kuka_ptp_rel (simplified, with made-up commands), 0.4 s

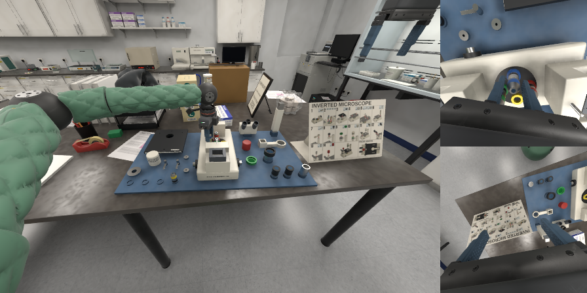R joints -14 128 27 93 127 -95 19, 678 -528 1377, 0 0 -100, 0 100 0, 110. L joints 97 32 -94 102 95 -88 -40, 760 33 1017, -1 0 -100, 94 -34 -1, 35. Torso joints 641. Base. Head -1 36. Camera 150 -6 1415, 80 -2 -60, -3 -100 0

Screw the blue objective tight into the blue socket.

R: PTP_REL {A1 -0.02, A2 -0.08, A3 -0.05, A4 0.14, A5 -0.07, A6 0.12, A7 0.06}
L: PTP_REL {A1 1.51, A2 -0.15, A3 -2.12, A4 0.16, A5 0.84, A6 1.48, A7 48.12}
SET_torso({t1 1.7})
